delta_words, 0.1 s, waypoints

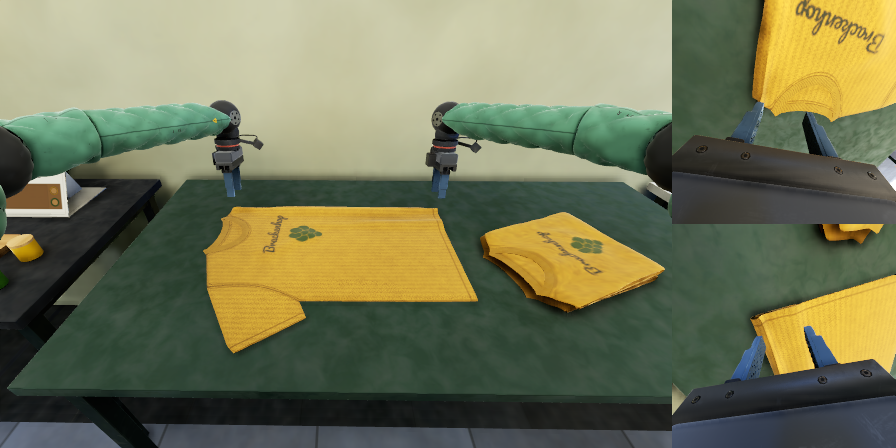R 310 464 803, 1 98 -21, 0 -21 -98, 55. L -309 462 809, 0 98 -20, 0 -20 -98, 55. Base. Head 0 36. Camera 564, 0 59 81, 100 0 0

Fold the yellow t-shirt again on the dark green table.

R up 4 near 26 tipaway 2 L right 1 up 3 near 25 tipaway 2 B500500500 E497500
